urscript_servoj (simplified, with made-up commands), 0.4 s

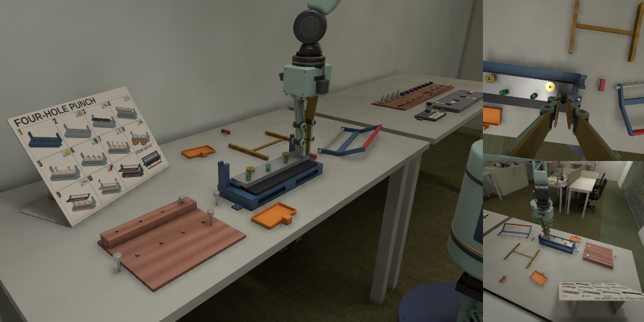R joints 60 29 126 0 25 31, 328 -509 86, 0 0 -100, -100 0 0, 13. Torso joints 37. Base. Camera 1211 102 486, -66 -65 -39, -70 71 0
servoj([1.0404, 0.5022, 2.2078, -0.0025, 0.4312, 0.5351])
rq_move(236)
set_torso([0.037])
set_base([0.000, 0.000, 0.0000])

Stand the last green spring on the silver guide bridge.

servoj([1.0404, 0.4991, 2.2068, -0.0025, 0.4354, 0.5550])
rq_move(214)
